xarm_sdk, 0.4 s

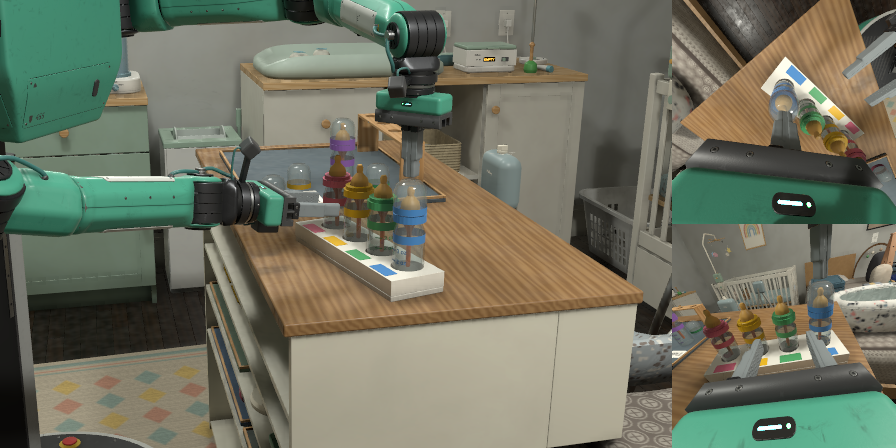R 604 8 974, 67 73 -14, 74 -67 0, 64. L 744 39 1038, 0 0 -100, -98 19 0, 0. Base. Camera 1116 -1316 1385, -33 90 -30, 94 35 1
right.set_servo_cartesian([604.5, 8.3, 973.7, 178.8, -81.9, 48.8])
right.set_gripper_position(495)
left.set_servo_cartesian([744.3, 39.2, 1038.5, 179.9, 0.3, -100.9])
left.set_gripper_position(0)
base.move(0.0, 0.0, 0.0)

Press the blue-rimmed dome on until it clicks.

left.set_servo_cartesian([744.6, 38.9, 1033.6, 180.0, 0.3, -101.0])
left.set_gripper_position(1)
